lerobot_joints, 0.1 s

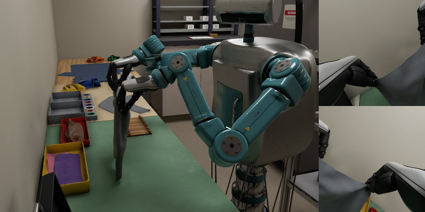R joints 81 39 -60 122 36 -85 69, 543 -108 302, 37 18 -91, 92 5 38, 0, tips 15 43 125, 25 49 125, 4 48 126. L joints 57 18 -35 121 18 -98 52, 544 87 277, 34 -25 -91, -94 -5 -34, 0, tips 12 -42 126, 21 -49 125, 4 -49 126. Torso joints 322. Base. Camera 701 1020 589, -27 -91 -31, -96 28 0
{"right_j1.pos": 81.0, "right_j2.pos": 39.0, "right_j3.pos": -59.9, "right_j4.pos": 122.4, "right_j5.pos": 36.2, "right_j6.pos": -84.6, "right_j7.pos": 69.1, "right_grip.pos": 0, "right_thumb_x.pos": 14.7, "right_thumb_y.pos": 42.6, "right_thumb_z.pos": 125.2, "right_index_x.pos": 24.7, "right_index_y.pos": 49.1, "right_index_z.pos": 125.3, "right_middle_x.pos": 3.8, "right_middle_y.pos": 47.7, "right_middle_z.pos": 125.7, "left_j1.pos": 56.6, "left_j2.pos": 18.0, "left_j3.pos": -34.7, "left_j4.pos": 121.3, "left_j5.pos": 17.6, "left_j6.pos": -97.8, "left_j7.pos": 52.4, "left_grip.pos": 0, "left_thumb_x.pos": 12.1, "left_thumb_y.pos": -41.6, "left_thumb_z.pos": 125.6, "left_index_x.pos": 21.4, "left_index_y.pos": -49.2, "left_index_z.pos": 125.3, "left_middle_x.pos": 4.3, "left_middle_y.pos": -48.6, "left_middle_z.pos": 125.9, "t1.pos": 321.7, "forward.pos": 0.0, "left.pos": 0.0, "turn_left.pos": 0.0}

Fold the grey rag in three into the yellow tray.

{"right_j1.pos": 81.4, "right_j2.pos": 38.2, "right_j3.pos": -59.9, "right_j4.pos": 121.5, "right_j5.pos": 35.6, "right_j6.pos": -86.6, "right_j7.pos": 70.5, "right_grip.pos": 0, "right_thumb_x.pos": 17.2, "right_thumb_y.pos": 64.3, "right_thumb_z.pos": 116.0, "right_index_x.pos": 19.6, "right_index_y.pos": 35.9, "right_index_z.pos": 119.8, "right_middle_x.pos": 4.6, "right_middle_y.pos": 39.4, "right_middle_z.pos": 121.1, "left_j1.pos": 61.0, "left_j2.pos": 17.7, "left_j3.pos": -35.6, "left_j4.pos": 119.8, "left_j5.pos": 18.5, "left_j6.pos": -99.3, "left_j7.pos": 49.0, "left_grip.pos": 0, "left_thumb_x.pos": 17.8, "left_thumb_y.pos": -67.6, "left_thumb_z.pos": 116.2, "left_index_x.pos": 19.0, "left_index_y.pos": -35.6, "left_index_z.pos": 119.0, "left_middle_x.pos": 4.8, "left_middle_y.pos": -40.5, "left_middle_z.pos": 121.9, "t1.pos": 321.6, "forward.pos": 0.0, "left.pos": 0.0, "turn_left.pos": 0.0}
